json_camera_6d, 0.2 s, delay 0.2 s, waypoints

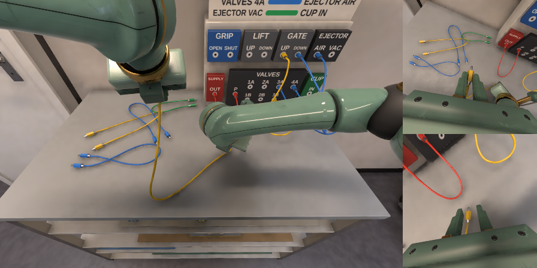R 102 24 539, 30 22 93, 86 36 -36, 31. L -92 -83 361, -10 15 98, 98 -13 12, 13. Base. Head 0 46. Camera 1287, 0 -69 -72
{"right": {"position": [0.102, 0.024, 0.539], "rotation": [0.412, -0.908, 0.080, 0.862, 0.360, -0.358], "gripper": 0.031}, "left": {"position": [-0.092, -0.083, 0.361], "rotation": [-0.146, -0.980, 0.135, 0.984, -0.130, 0.125], "gripper": 0.013}, "base": [0.000, 0.000, 0.000], "head": [0.000, 0.803]}

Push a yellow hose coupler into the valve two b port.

{"right": {"position": [0.090, 0.028, 0.543], "rotation": [0.412, -0.908, 0.083, 0.864, 0.360, -0.353], "gripper": 0.031}, "left": {"position": [-0.092, -0.084, 0.361], "rotation": [-0.146, -0.980, 0.135, 0.984, -0.130, 0.124], "gripper": 0.000}, "base": [0.000, 0.000, 0.000], "head": [0.000, 0.786]}
